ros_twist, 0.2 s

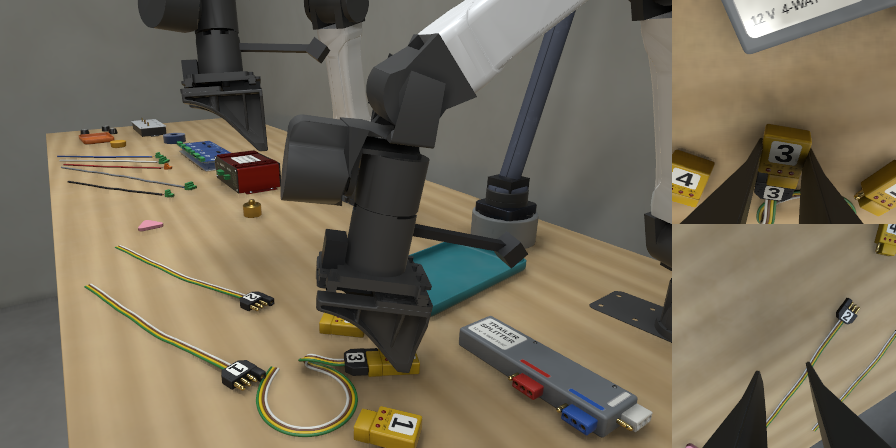R 342 -148 175, 5 20 -98, 41 89 20, 33. L 353 162 17, 15 -8 -99, 52 85 1, 31. Camera 635 476 305, -52 -78 -35, -83 56 -2

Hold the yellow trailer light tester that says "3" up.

right_twist: {linear: {x: 0.000, y: 0.000, z: 0.000}, angular: {x: 0.00, y: 0.00, z: 0.00}}
right_gripper: {position: 0.033}
left_twist: {linear: {x: -0.025, y: -0.002, z: 0.014}, angular: {x: -0.03, y: 0.13, z: -0.02}}
left_gripper: {position: 0.026}
